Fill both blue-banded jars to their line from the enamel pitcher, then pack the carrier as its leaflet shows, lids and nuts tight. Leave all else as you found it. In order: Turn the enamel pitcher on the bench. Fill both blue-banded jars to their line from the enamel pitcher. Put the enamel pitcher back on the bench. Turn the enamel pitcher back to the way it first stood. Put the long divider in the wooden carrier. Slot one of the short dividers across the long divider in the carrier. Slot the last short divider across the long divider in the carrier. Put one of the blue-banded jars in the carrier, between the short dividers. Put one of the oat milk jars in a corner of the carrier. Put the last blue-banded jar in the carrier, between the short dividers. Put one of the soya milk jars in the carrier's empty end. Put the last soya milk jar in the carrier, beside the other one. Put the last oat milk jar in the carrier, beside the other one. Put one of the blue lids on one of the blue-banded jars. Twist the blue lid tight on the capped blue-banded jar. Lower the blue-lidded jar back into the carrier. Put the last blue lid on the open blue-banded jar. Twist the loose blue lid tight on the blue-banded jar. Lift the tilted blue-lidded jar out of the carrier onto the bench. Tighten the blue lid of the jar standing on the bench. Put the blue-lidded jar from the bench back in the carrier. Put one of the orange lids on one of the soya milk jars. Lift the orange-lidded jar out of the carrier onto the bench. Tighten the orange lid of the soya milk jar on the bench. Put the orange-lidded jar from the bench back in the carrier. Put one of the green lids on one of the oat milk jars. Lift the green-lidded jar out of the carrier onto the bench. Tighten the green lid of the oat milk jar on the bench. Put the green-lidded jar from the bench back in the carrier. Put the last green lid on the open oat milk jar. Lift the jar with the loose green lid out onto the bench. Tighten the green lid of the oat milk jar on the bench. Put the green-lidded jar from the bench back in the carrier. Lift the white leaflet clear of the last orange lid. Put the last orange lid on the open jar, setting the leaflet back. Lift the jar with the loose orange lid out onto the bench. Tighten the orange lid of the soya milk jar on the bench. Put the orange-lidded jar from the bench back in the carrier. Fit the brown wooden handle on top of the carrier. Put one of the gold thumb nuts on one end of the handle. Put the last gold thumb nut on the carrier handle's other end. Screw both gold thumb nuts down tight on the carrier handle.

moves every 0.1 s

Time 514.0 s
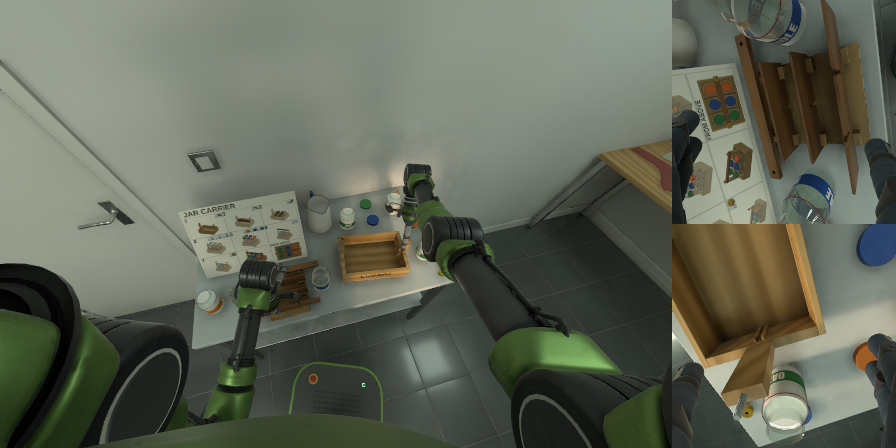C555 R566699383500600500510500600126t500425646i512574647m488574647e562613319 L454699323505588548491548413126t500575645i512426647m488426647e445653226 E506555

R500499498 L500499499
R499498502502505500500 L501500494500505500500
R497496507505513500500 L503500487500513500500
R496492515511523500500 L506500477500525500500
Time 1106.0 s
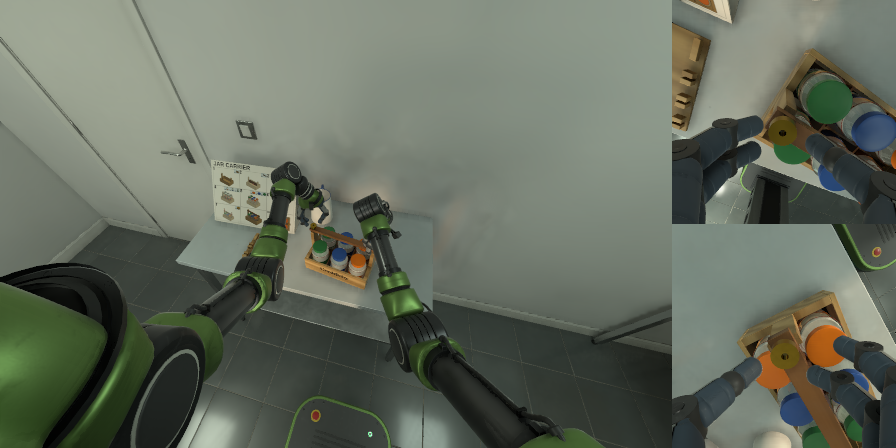C549 R537678384500600500429500430045t500474646i512545649m488525647e544636288 L478677410500600500600500509034t500526645i512475646m488475646e455632322 E515549

R501484498i500480498 L501484498
Ri500489498
R501498499
hold
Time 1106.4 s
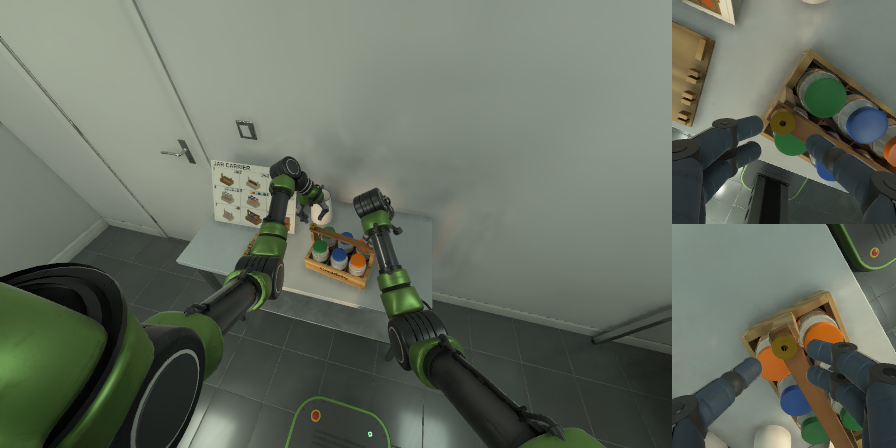C549 R537674385500600500429500430035t500474646i512526647m488525647e544635289 L478673410500600500600500509034t500526645i512475646m488475646e455631322 E515549

hold
hold
hold
L502500497
hold
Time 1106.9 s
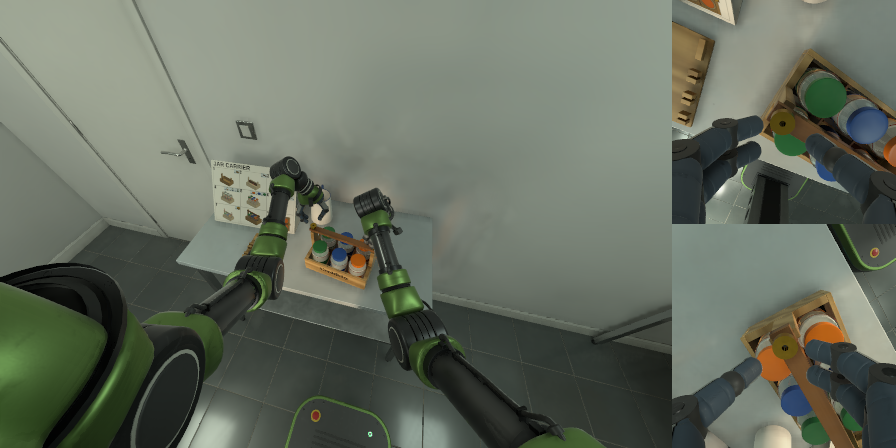C549 R537674385500600500429500430035t500474646i512525647m488525647e544635289 L479674410500600500600500509034t500526645i512475646m488475646e455631322 E515549

hold
hold
R502494488t500496500i500504500m500504500 L499494489503501499500t500505500i500495500m500496500
R504487476t500487500i500512500m500513500 L496487476506501499500t500513500i500487500m500487500
R506478458t500480500i500520500m500520500 L492478457509501498500t500521500i500479500m500480500
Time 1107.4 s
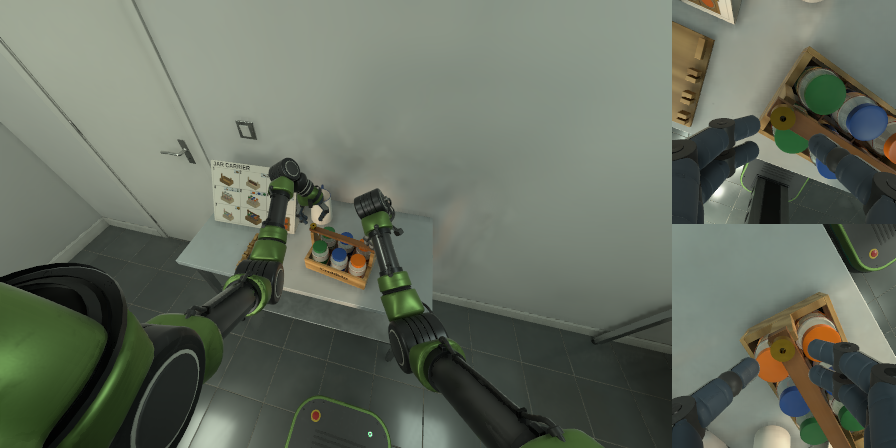C549 R537672381500600500429500430043t500469646i512529647m488529647e544637286 L478672407501600503600499508043t500531645i512471647m488471647e455635318 E515549

R507470444t500482500i500519500m500519500 L490470443512500498500t500518500i500481500m500481500
R508466436m500512500 L489466434514500497500i500488500m500488500
R508466435 L489465434514499497500
R507472446 L491471445511500498500
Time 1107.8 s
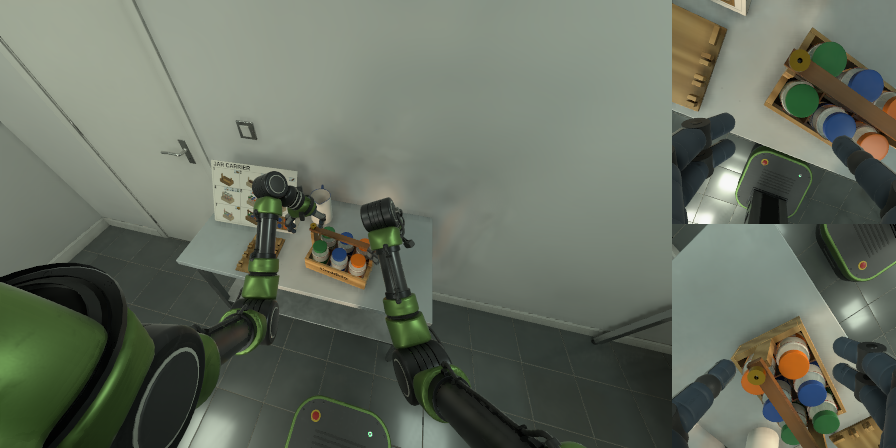C549 R540662363500600501429501430078t500452646i512547647m488547647e546646275 L475662388504598519600495508078t500548645i512453647m488453647e452648299 E515549

R505479460 L493479460508500499500
R504488478 L497489478504500499500
R502495490
hold
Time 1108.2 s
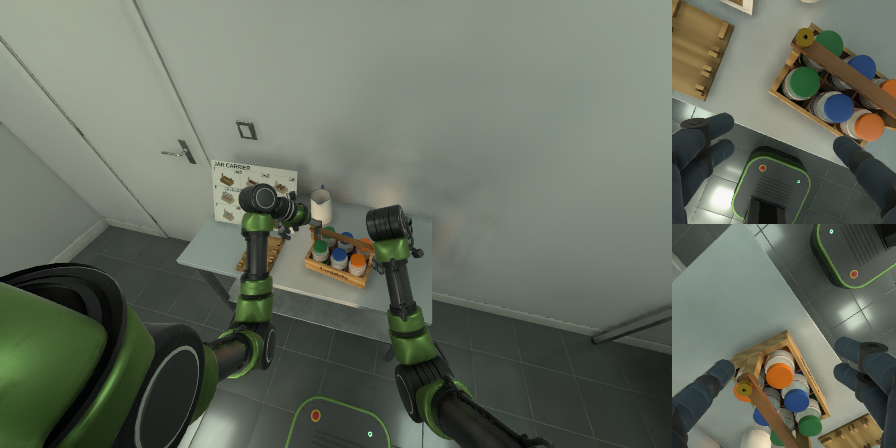C549 R541656353500600501429500430079t500451646i512548647m488548647e547648270 L473656378505596526599493507079t500549645i512452647m488452647e451652291 E515549

L500499499
hold
hold
hold
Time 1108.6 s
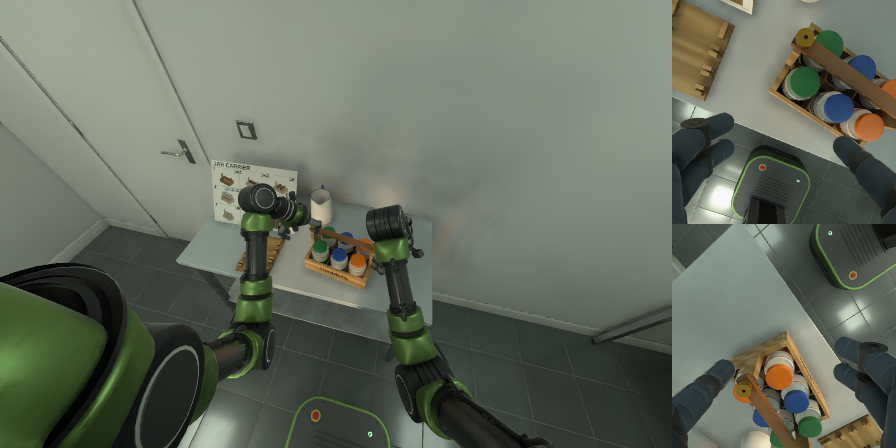C549 R541656352500600500429500430079t500451646i512548647m488548647e547648270 L473656378505597526599493508079t500549645i512452647m488452647e451652290 E515549

hold
hold
hold
hold
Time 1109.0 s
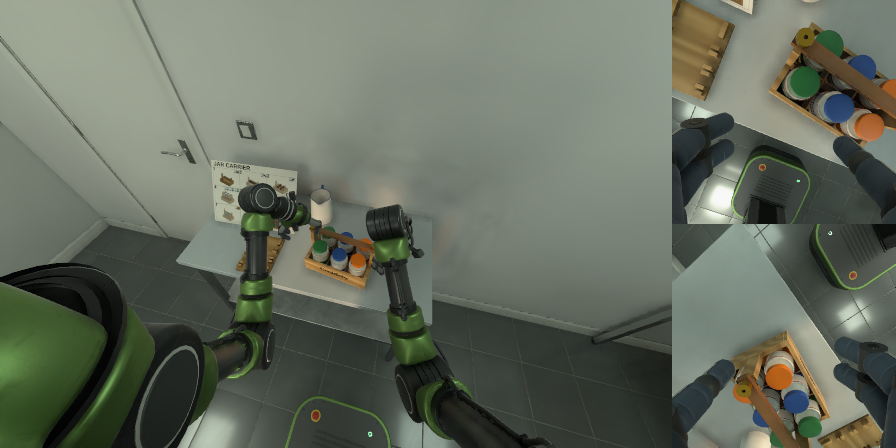C549 R541657353500600500429500430079t500451646i512548647m488548647e547648270 L473656378505597526599493508079t500549645i512452647m488452647e451652290 E515549

hold
hold
hold
hold
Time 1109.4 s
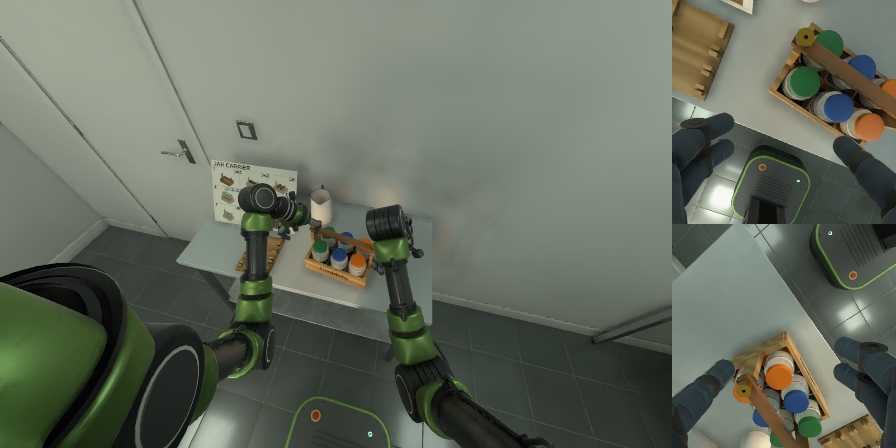C549 R541656353500600500429500430079t500451646i512548647m488548647e547648270 L473656378505597526599493508079t500549645i512452647m488452647e451652290 E515549

hold
hold
hold
hold
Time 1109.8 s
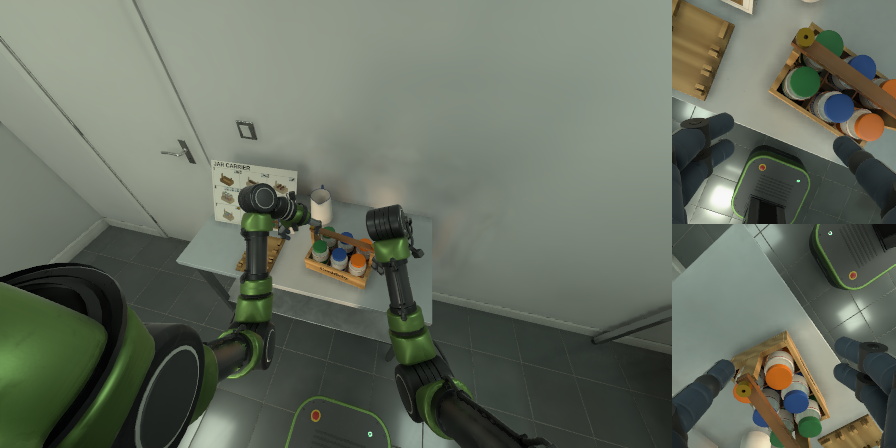C549 R541657353500600500429500430079t500451646i512548647m488548647e547648270 L473656378505597526599493508079t500549645i512452647m488452647e451652290 E515549

done
